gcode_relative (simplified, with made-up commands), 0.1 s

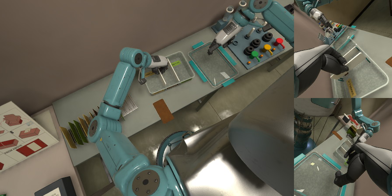R 429 -235 141, 0 0 -100, -8 100 0, 36, tips 15 12 112, 15 82 113, 6 44 74. L 472 29 78, 3 -5 -100, -3 100 -5, 0, tips 15 -39 125, 22 -53 125, 4 -55 125. Base. Camera 134 204 786, 32 -9 -94, -40 -91 -5

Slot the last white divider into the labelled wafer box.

T1 G91 G1 X0.0 Y0.0 Z0.0 A0.0 B0.0 C0.0 S36.5
T2 G91 G1 X0.3 Y-0.6 Z-0.9 A0.0 B0.0 C0.0 S0.4
